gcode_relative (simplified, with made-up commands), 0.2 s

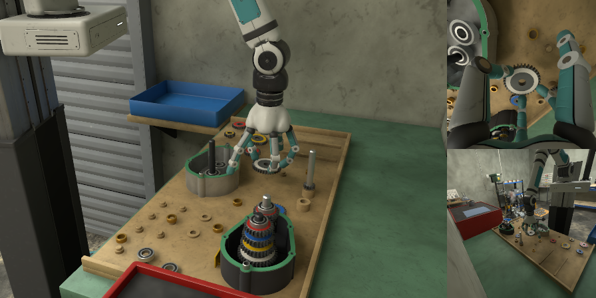R 575 -138 82, 0 0 -100, 75 -66 0, 57, tips 0 -35 142, 90 -30 145, 23 30 145, -20 30 143, -92 -30 144. Base. Camera 527 -1002 527, -6 90 -43, 100 6 0

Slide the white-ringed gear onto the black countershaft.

G91 G1 X-15.6 Y1.0 Z29.9 A-0.1 B-0.1 C-5.6 S41.9
M100 (little) 2.3 0.4 1.4
